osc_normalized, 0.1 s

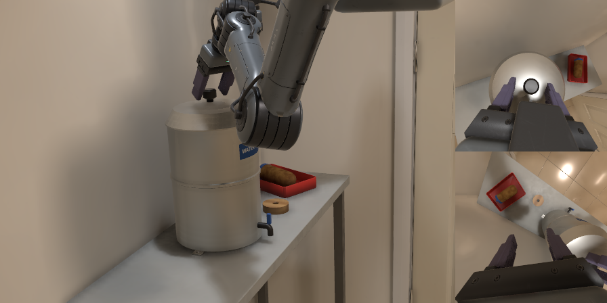R 444 -340 1102, 0 0 -100, -66 75 0, 62. L 446 -120 1062, 50 -28 -82, -49 -87 0, 62. Base. Camera -231 1176 1323, 43 -86 -27, -90 -43 -6

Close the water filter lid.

[0.000, 0.000, 0.000, 0.000, 0.000, 0.000, -0.32, -0.036, 0.060, 0.071, 0.000, 0.000, 0.000, -0.32, 0.000, 0.000, 0.000]
